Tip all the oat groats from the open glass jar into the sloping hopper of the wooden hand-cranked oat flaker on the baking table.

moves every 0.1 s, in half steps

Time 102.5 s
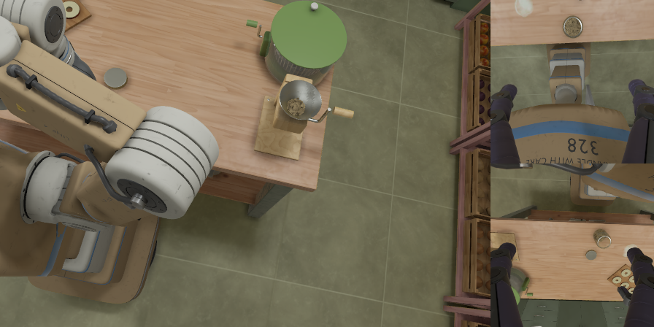C572 R452656318500600500402500519126t500426646i500574647e492598278 L413669355500600500598500481126t500575646i500426647e353600325

R497498497 L497498497
R500502500500502503500
R502510504496504507500
R509522511494510516500e542526509
R517538520490516528500e566546514
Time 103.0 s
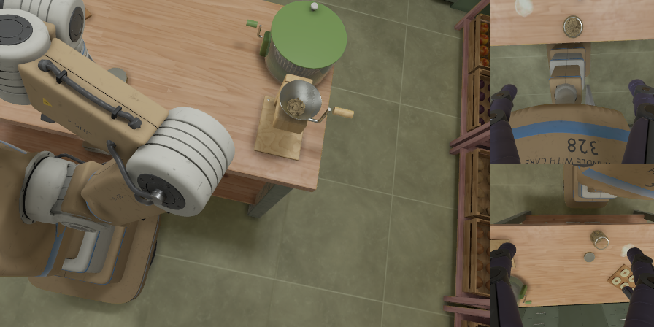C572 R453659320494600498403495522126t500426646i500574647e497601279 L413669355500600500598500481126t500575646i500426647e353600326

R524556528486522538500e592572528
R530576533481528547500
R530588533480534551500
R527596530478538554500
R519598524479540553500
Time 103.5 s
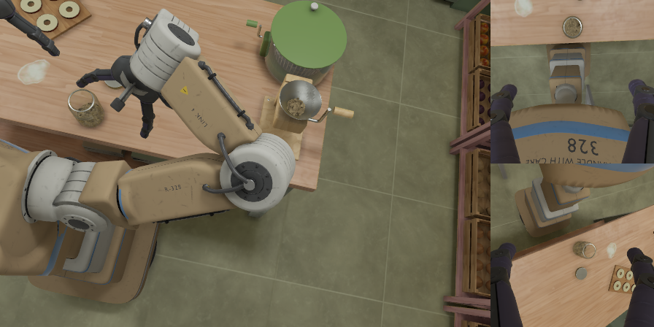C572 R461682329446583488426460554126t500426646i500574647e521627285 L413669355500600500598500481126t500575646i500426647e353600326

R513604519480544551500
R506602515481546547500
R500606513483550545500
R492604509484554541500
R484604507485558540500
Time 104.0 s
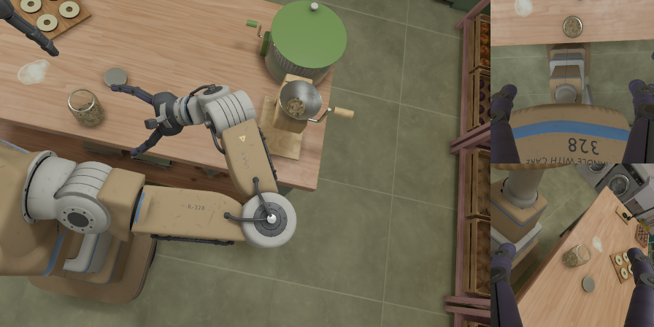C572 R460709333415552508478450584126t500426646i500574647e530663272 L413669355500600500598500481126t500575646i500426647e352600325

R474598506487558537500e476602420
R465594507487558534500e465586421
R461588509488556529500e459580431
R457580511489552525500
R453582512488552524500
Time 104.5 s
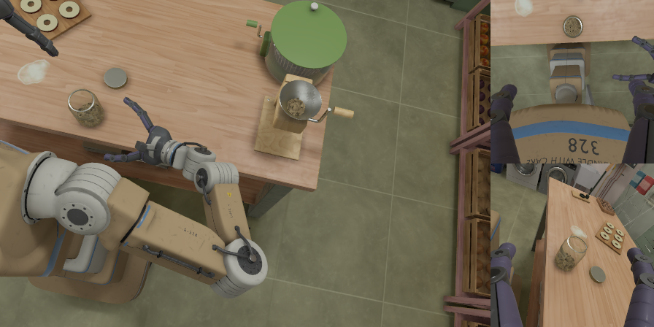C572 R451733337416529546535463586126t500426646i500574647e521688254 L413669355500600500598500481126t500575646i500426647e352600326

R449582517485554524500
R444584520483554523500
R439586522482552521500
R438584524483546520500
R440580525482542519500
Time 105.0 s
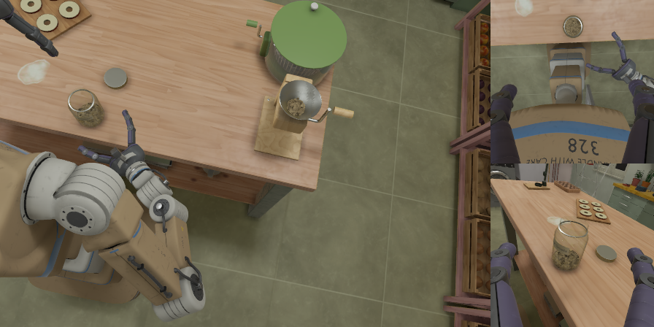C572 R437755343439523575575486565126t500426646i500574647e493713241 L412669355500600500598500481126t500575646i500426647e353600326

R447568523483536514500
R454558521485530511500
R467542514488520508500
R479526509492512504500
R488512505496506502500
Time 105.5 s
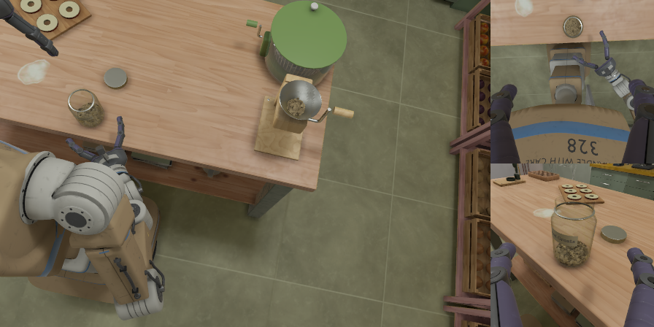C572 R428768348453527584587500549126t500426646i500574647e473722240 L413669355500600500598500481126t500575646i500426647e353600326

R494502500497504500500
hold
hold
hold
hold
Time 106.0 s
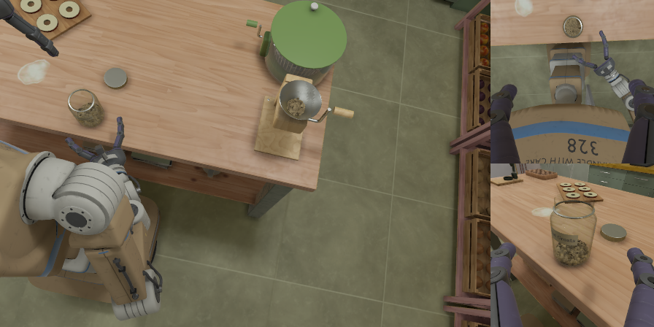C572 R428768348454528584588500548126t500426646i500574647e471722240 L413669355500600500598500481126t500575646i500426647e353600326

hold
R497496497
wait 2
R497498500
R493502505504500501500
R490510512507500504500
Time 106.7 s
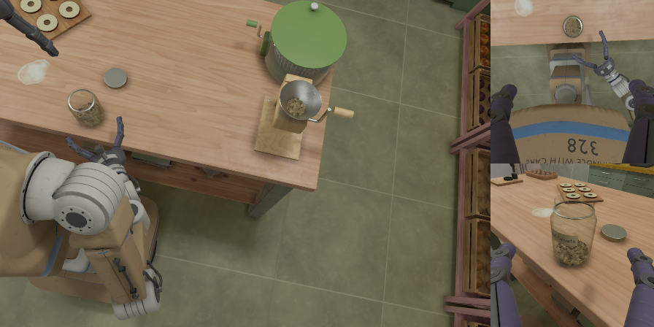C572 R428768348454527585588500548126t500426646i500574647e471723241 L413669355500600500598500481126t500575646i500426647e353600326

R485520524512500508500
R480528536516498509500t500505500i500494500
R477530543518498510500t500510502i500493502
R474526546516500509500t500514504i500478505
R471522549513500506500t500503499i500497499
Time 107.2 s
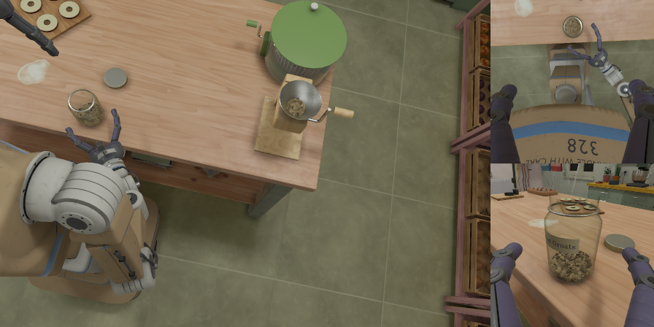C572 R424774357452513587587500549118t500433647i500568648e467730254 L413669355500600500598500481126t500575646i500426647e353600326

R470514548507500504500
R474508543503500503500i500505497
R480504533t500501499i500500498
R485500521t500511502i500484502
R490498512t500525502i500464501
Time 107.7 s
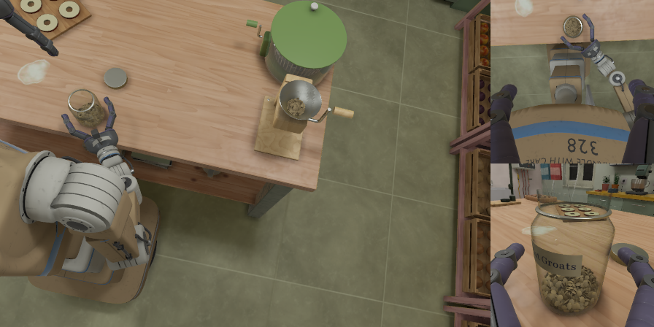C572 R417778369452506587587500548105t500438646i500560647e462734266 L413669355500600500598500481126t500575646i500426647e353600325

Rt500500499i500502499
R497498500t500491498
Rt500487498i500521497
Rt500495499i500509498
Rt500499500i500503500
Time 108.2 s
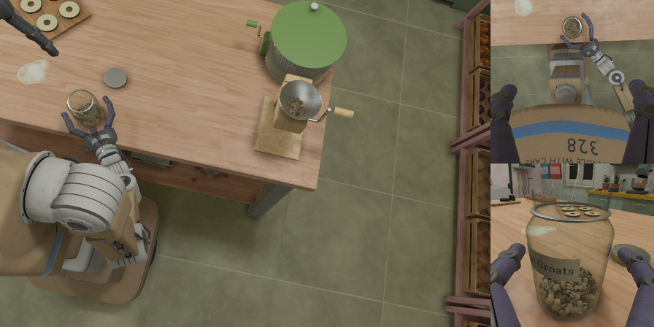C572 R417778369452507587587500548109t500437646i500563646e462734266 L413669355500600500598500481126t500575646i500426647e353600325

hold
hold
Rt500514500i500490500
Ri500488500
Ri500489500
